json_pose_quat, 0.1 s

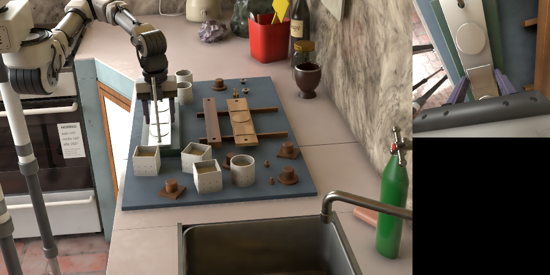R 557 27 58, 0 2 -100, 100 -1 0, 60. Base. Camera 641 -1421 767, 3 88 -48, 100 -6 -6
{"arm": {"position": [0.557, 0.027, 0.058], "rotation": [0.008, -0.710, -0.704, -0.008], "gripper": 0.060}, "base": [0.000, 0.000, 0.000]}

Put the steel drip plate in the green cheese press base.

{"arm": {"position": [0.557, 0.027, 0.050], "rotation": [0.011, -0.710, -0.704, -0.005], "gripper": 0.052}}
